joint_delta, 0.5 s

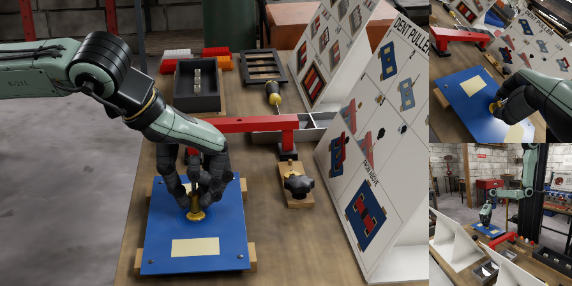R joints 39 -6 103 25 -70 -45, 462 -185 58, -1 1 -100, 100 5 -1, 10, tips 19 40 148, 31 69 150, 8 69 149, -13 50 68. Torso joints 838. Camera 262 -1073 534, 24 89 -39, 96 -28 -5

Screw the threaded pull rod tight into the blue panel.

R400450546260607924490t502513496i499494498m500494497r499502499
